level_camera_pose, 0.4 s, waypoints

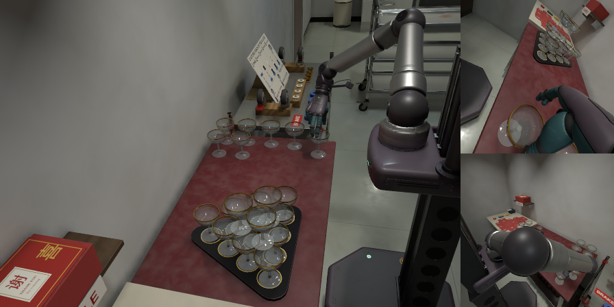R 295 826 1371, 0 100 0, -52 0 -85, 94, tips 15 -8 124, 24 102 125, 6 101 125, -10 40 66, -21 39 59. Base. Camera 960, -5 56 83, 100 9 0
R574707593500600500448500415094t500500500i500500500m500500500r500500500l500500500 B500500500

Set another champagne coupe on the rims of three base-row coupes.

R574712593499600499448499415094t500499500i500501499m500501500r500499500l501500500
